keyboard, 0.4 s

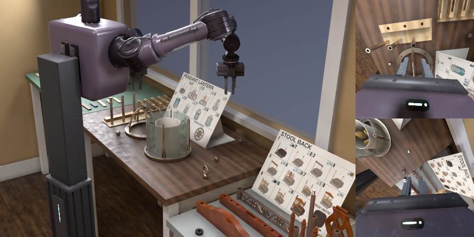R 218 622 1813, 0 100 0, 100 0 1, 18. L -222 781 2339, 0 100 0, 93 0 36, 32. Base. Camera 990, 0 38 92, 100 0 0

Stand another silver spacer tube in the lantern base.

L> a18 f12 w28 q1
